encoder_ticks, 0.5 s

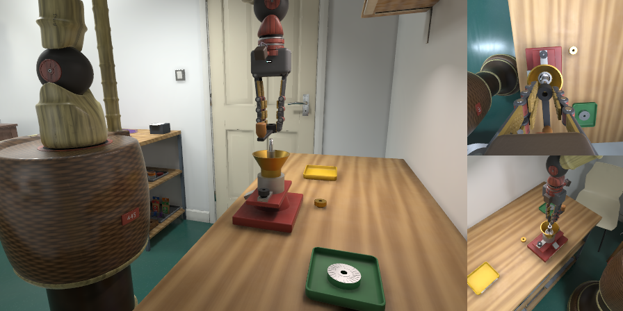R joints -21 5 31 95 0 48 -72, 525 195 251, 1 0 -100, 100 7 1, 28. Torso joints 263. Base. Camera 755 -520 346, -42 88 -23, 91 42 -3
1804,2110,2401,3127,2045,2597,1227,28,263,0,0,2048

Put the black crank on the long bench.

1830,2252,2372,2985,2045,2629,1202,19,263,0,0,2048
